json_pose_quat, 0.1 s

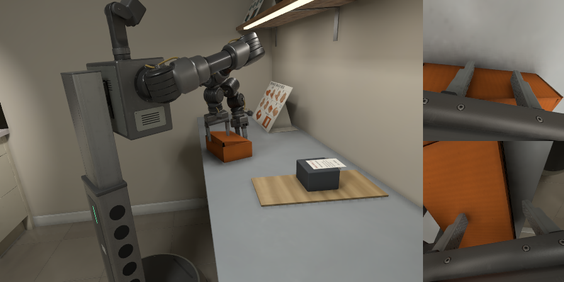R 437 -77 100, 11 6 -99, -95 29 -9, 90. L 572 -105 47, -7 -23 -97, -27 -93 24, 60. Base. Camera -358 -1041 490, 58 75 -31, 77 -63 -8
{"right": {"position": [0.437, -0.077, 0.100], "rotation": [0.060, -0.597, 0.800, -0.009], "gripper": 0.090}, "left": {"position": [0.572, -0.105, 0.047], "rotation": [0.122, 0.983, -0.140, -0.017], "gripper": 0.060}, "base": [0.000, 0.000, 0.000]}

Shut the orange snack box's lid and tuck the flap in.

{"right": {"position": [0.435, -0.077, 0.089], "rotation": [0.056, -0.598, 0.799, -0.002]}, "left": {"position": [0.572, -0.106, 0.046]}}
